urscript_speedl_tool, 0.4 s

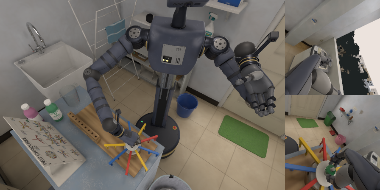R -44 876 388, -1 100 0, 99 1 -15, 24, tips 16 28 124, 24 67 125, 5 68 125, -10 40 59, -21 40 53. L 340 346 300, -68 -4 -73, -68 -33 65, 96, tips 15 12 123, 21 -106 124, 4 -106 125, -13 -107 122, -28 -104 102. Base. Camera 1003, 2 76 65, 100 -2 0

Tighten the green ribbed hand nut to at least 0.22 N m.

speedl(in_tool([0.003, 0.000, 0.003, 0.01, 0.01, 1.51]), a=5) # right
rq_move(229) # right
set_thumb([-0.003, 0.001, 0.001]) # right
set_index([0.000, 0.000, 0.000]) # right
set_middle([0.000, 0.000, 0.000]) # right
set_ring([0.000, 0.002, -0.006]) # right
set_little([-0.001, 0.003, -0.005]) # right
speedl(in_tool([0.000, 0.000, 0.000, 0.00, 0.00, 0.00]), a=5) # left
rq_move(0) # left
set_thumb([0.000, 0.000, 0.000]) # left
set_index([0.000, 0.000, 0.000]) # left
set_middle([0.000, 0.000, 0.000]) # left
set_ring([0.000, 0.000, 0.000]) # left
set_little([0.000, 0.000, 0.000]) # left
set_base([0.000, 0.000, 0.000])
